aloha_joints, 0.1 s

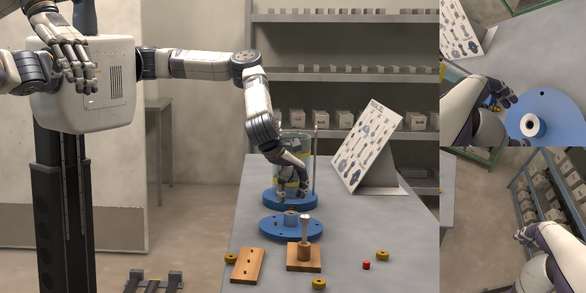R joints 119 75 -84 108 -93 88 -148, 496 -380 450, 0 0 -100, 100 0 0, 96, tips 15 -12 123, 21 106 124, 4 106 125, -13 107 122, -28 104 102. L joints 90 20 -115 71 71 -91 134, 636 210 106, 0 0 -100, -19 -98 0, 55, tips 15 -11 125, 23 -81 125, 6 -81 125, -10 -40 66, -21 -39 60. Torso joints 732. Base. Camera 1386 -1022 577, -61 76 -23, 78 63 0
[1.577, 0.342, -2.013, 1.241, 1.244, -1.595, 2.344, 0.57, 0.015, -0.011, 0.125, 0.023, -0.081, 0.125, 0.006, -0.081, 0.125, -0.010, -0.040, 0.066, -0.021, -0.039, 0.060, 2.069, 1.316, -1.472, 1.882, -1.619, 1.541, -2.576, 1.00, 0.015, -0.012, 0.123, 0.021, 0.106, 0.124, 0.004, 0.106, 0.125, -0.013, 0.107, 0.122, -0.028, 0.104, 0.102, 0.732, 0.000, 0.000, 0.000]

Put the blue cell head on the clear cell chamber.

[1.555, 0.335, -2.016, 1.224, 1.233, -1.580, 2.347, 0.57, 0.015, -0.011, 0.125, 0.024, -0.081, 0.126, 0.006, -0.081, 0.125, -0.010, -0.041, 0.066, -0.021, -0.039, 0.060, 2.069, 1.316, -1.472, 1.882, -1.619, 1.541, -2.576, 1.00, 0.015, -0.012, 0.123, 0.021, 0.106, 0.124, 0.004, 0.106, 0.125, -0.013, 0.107, 0.122, -0.028, 0.104, 0.102, 0.732, 0.000, 0.000, 0.000]
